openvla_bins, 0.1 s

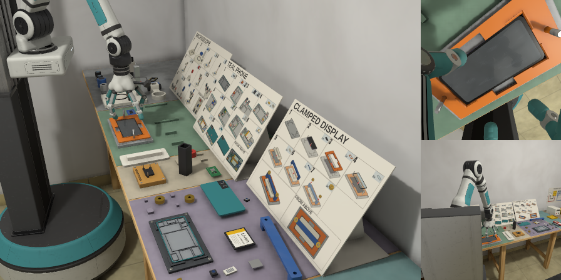R -321 -111 1661, 1 89 46, -94 17 -31, 93, tips 0 -54 146, 112 -36 130, 32 44 147, -32 44 147, -112 -37 129. Base. Camera 747, -1 -89 -46

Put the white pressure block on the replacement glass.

128 128 126 127 126 125 148 128 129 128 128 128 128 127 127 128 129 127 128 128 128 128 128 128 128
